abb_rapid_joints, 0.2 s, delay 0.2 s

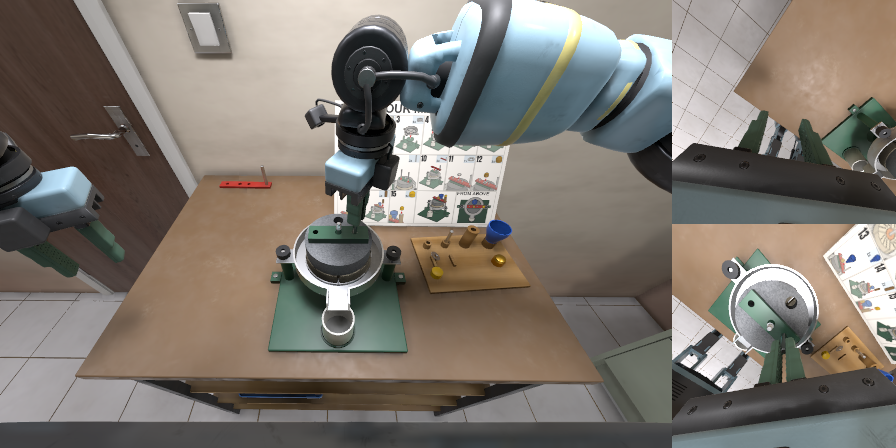R joints 130 19 -90 97 -75 92 19, 458 -33 202, 0 1 -100, 86 -50 0, 7. L joints 152 72 -111 126 -72 96 79, 372 335 202, 0 0 -100, 44 -90 0, 44. Torso joints 427. Base. Head 0 47. Camera 183 0 476, 68 0 -73, 0 -100 0
T_ROB_R: MoveAbsJ [130.1,18.6,-90.3,97.2,-74.7,92.2,19.1], vmax, fine, tool0;
T_ROB_R: g_MoveTo 6.8;
T_ROB_L: MoveAbsJ [152.2,72.2,-111.0,126.3,-72.1,95.8,78.8], vmax, fine, tool0;
T_ROB_L: g_MoveTo 43.9;
Set_torso [426.8];
Set_base [0.0,0.0,0.0];
Set_head [0.0,46.9];

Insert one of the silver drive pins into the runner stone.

T_ROB_R: MoveAbsJ [128.7,19.0,-91.2,98.2,-76.2,91.0,19.4], vmax, fine, tool0;
T_ROB_R: g_MoveTo 6.4;
Set_head [-0.1,46.8];
